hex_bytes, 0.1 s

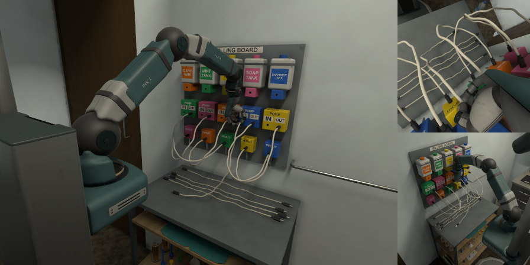R 207 240 975, 67 74 -9, -66 65 38, 0, tips 18 40 106, 19 55 107, 7 45 63. Base. Camera 591, 1 28 96, 100 -3 0

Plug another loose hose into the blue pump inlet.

8287FF7F5800800800FFF800800800800800800800800800800800800
